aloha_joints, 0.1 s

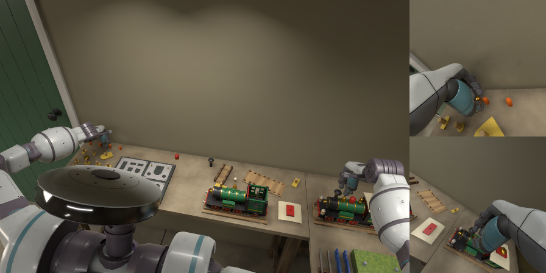R joints 70 101 -41 100 97 -54 2, 600 -682 256, 0 0 -100, 100 1 0, 13, tips 22 41 153, 34 75 155, 9 74 154. L joints 107 64 -95 86 46 -48 74, 864 520 34, 16 -5 -99, -86 -49 -12, 16, tips 21 -40 153, 33 -76 155, 9 -76 154. Torso joints 443. Base. Camera -212 -284 1115, 75 15 -64, 21 -98 1
[1.860, 1.112, -1.659, 1.497, 0.803, -0.846, 1.297, 0.13, 0.021, -0.040, 0.153, 0.033, -0.076, 0.155, 0.009, -0.076, 0.154, 1.222, 1.768, -0.720, 1.742, 1.696, -0.945, 0.036, 0.11, 0.022, 0.041, 0.153, 0.034, 0.075, 0.155, 0.009, 0.074, 0.154, 0.443, 0.000, 0.000, 0.000]

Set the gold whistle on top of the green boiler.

[1.860, 1.112, -1.659, 1.497, 0.802, -0.846, 1.298, 0.11, 0.021, -0.042, 0.153, 0.033, -0.074, 0.155, 0.009, -0.074, 0.154, 1.222, 1.768, -0.721, 1.742, 1.696, -0.944, 0.036, 0.11, 0.021, 0.041, 0.153, 0.034, 0.074, 0.155, 0.009, 0.074, 0.154, 0.443, 0.000, 0.000, 0.000]
